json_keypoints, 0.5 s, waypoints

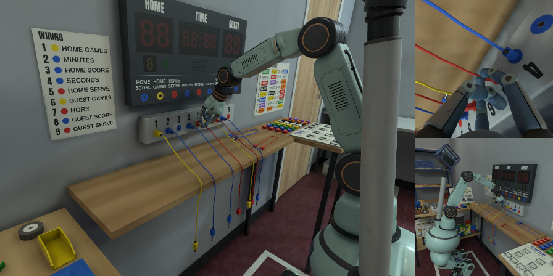R 582 -34 988, 49 0 -87, 87 0 49, 14, tips 0 27 100, 8 -4 145, -9 -3 145. Base. Camera -92 719 1262, 62 -72 -32, -74 -67 5
{"arm": {"points": [523.9, -33.4, 1093.0, 567.2, -33.4, 979.8, 597.0, -33.6, 996.4], "thumb": [0.0, 27.3, 99.7], "index": [7.8, -3.6, 144.7], "middle": [-8.6, -3.2, 144.7]}, "base": [0.0, 0.0, 0.000]}

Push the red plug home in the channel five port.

{"arm": {"points": [540.2, -34.3, 1094.7, 583.8, -34.4, 981.5, 614.3, -34.6, 998.7], "thumb": [0.0, 27.4, 99.6], "index": [7.0, 6.9, 146.8], "middle": [-5.9, 7.2, 147.5]}, "base": [0.5, -0.1, 0.000]}
